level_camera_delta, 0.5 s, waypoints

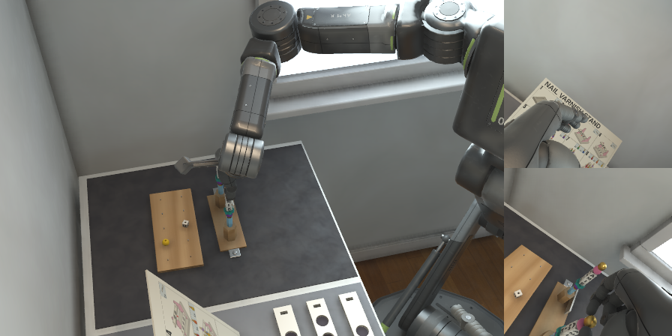R -53 929 866, 0 100 1, -16 -1 99, 7, tips 17 31 107, 18 60 108, 7 44 67, -10 41 59, -21 41 54. L 225 702 391, -64 18 75, 76 -1 65, 96, tips 15 12 123, 21 -106 124, 4 -106 125, -13 -107 122, -28 -104 102. Base. Camera 1088, 0 71 71, 100 0 0

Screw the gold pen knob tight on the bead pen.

R498500502499390499506t500497499i499505500m500500507r500498504l500500503 L501500501500500500500 B500500500
